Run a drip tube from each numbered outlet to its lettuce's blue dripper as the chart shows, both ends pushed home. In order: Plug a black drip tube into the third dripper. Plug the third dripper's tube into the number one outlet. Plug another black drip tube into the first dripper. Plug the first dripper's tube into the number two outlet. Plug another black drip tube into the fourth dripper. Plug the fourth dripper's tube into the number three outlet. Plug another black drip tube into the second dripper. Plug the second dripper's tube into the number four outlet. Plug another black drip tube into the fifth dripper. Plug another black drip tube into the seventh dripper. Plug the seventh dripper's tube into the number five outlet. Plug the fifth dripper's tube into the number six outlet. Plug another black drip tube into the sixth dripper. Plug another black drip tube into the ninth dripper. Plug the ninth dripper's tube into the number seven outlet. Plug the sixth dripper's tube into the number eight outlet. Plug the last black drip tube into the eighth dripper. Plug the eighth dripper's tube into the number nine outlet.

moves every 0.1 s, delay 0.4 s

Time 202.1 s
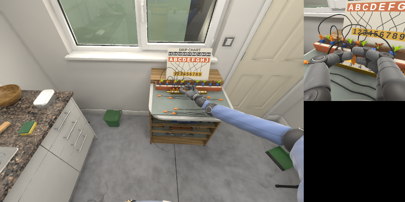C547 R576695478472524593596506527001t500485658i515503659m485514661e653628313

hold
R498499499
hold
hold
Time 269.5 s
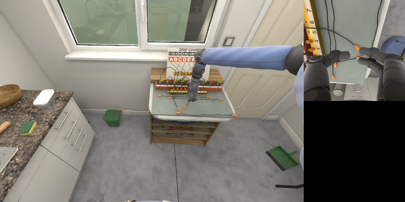C547 R579688437500600501506501400021t500477659i515521660m485521660e635557355

R497502497501481500500e495497502
R498500498500490500500
hold
hold
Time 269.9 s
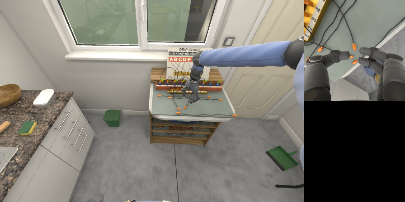C547 R576691435500600500563501422021t500477659i515521660m485521660e633553357

hold
R498500499
R499508499
R499519500
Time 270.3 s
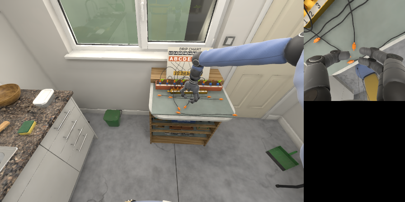C547 R575691435499600501576501435021t500477659i515521660m485521660e632550357

R499532502500499499500e486522508
R500540503e483526509
R500539501
R500531501
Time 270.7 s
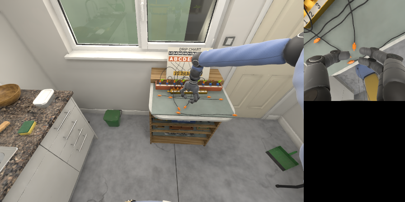C547 R575692435500600500576501435021t500477659i515521660m485521660e631551358

R500522498
R500510499
R499503499
hold
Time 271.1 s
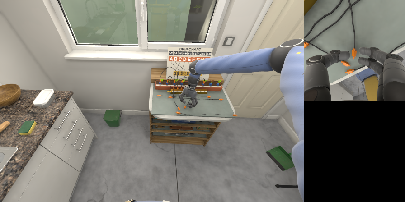C547 R576709436500600500576500435021t500477659i515521660m485521660e626561360

hold
R498499498t500504500i500496500m500496500
R498500498t500505500i500495500m500495500
Ri500495500m500495500
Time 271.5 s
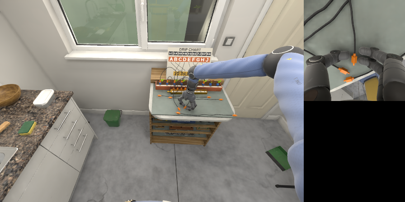C547 R576716436500600500576500435021t500477659i515521660m485521660e624565361

R499500499t500504500i500495500m500495500
Rt500498500i500495500m500499500
Ri500495500m500501500
Ri500495500m500501500
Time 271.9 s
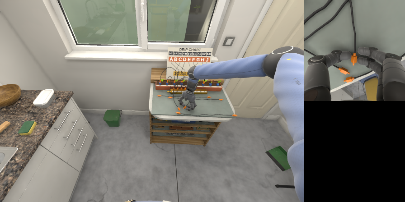C547 R576716436500600500576500435014t500481659i515518660m485518660e624566361

R499499499t500499500i500495500
R499497499i500495500
R499494499i500495500
R499488499i500495500
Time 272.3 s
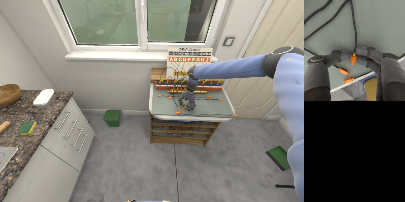C547 R576716436500600500576500435012t500480659i515512660m485516660e624566361

R499483499t500502500i500500499
R499483499t500506498i500498498m500497499
R499486499t500509496i500495497m500493497
R499492499
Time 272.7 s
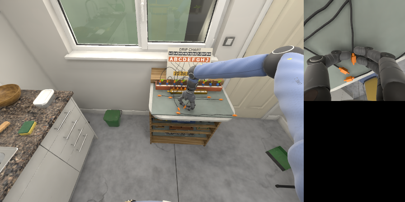C547 R575715436500600500576500435010t500480659i515507660m485517660e624565361

R499496499t500507497
Rm500494498
Ri500495498
Rt500508496i500494497
